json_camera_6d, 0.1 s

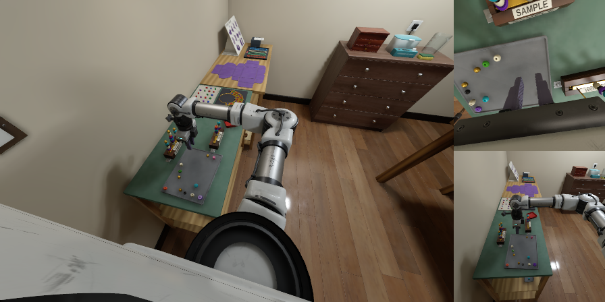R -176 -30 736, 0 62 79, 26 -76 60, 23. Base. Camera 662, 0 -62 -79
{"arm": {"position": [-0.176, -0.030, 0.736], "rotation": [-0.966, -0.203, 0.162, 0.259, -0.760, 0.596], "gripper": 0.023}, "base": [0.000, 0.000, 0.000]}

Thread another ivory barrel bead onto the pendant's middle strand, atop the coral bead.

{"arm": {"position": [-0.206, 0.016, 0.740], "rotation": [-0.966, -0.204, 0.159, 0.259, -0.760, 0.597], "gripper": 0.023}, "base": [0.000, 0.000, 0.000]}
